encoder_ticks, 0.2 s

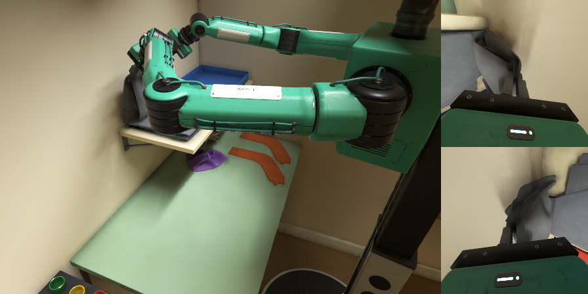R joints 83 17 -71 60 61 -53 -60, 894 -58 580, 68 33 -65, -66 -11 -75, 9. L joints 88 28 -82 76 53 -58 -30, 858 134 578, 75 -13 -65, 66 12 74, 8. Torso joints 935. Base. Camera 63 836 953, 43 -71 -56, -85 -53 2
2993,2243,1235,2736,2744,1444,1363,9,3044,2366,1111,2914,2646,1390,1702,8,935,0,0,2048

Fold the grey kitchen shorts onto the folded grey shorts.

2981,2267,1233,2786,2725,1442,1393,5,3036,2379,1108,2952,2620,1383,1732,4,935,0,0,2048
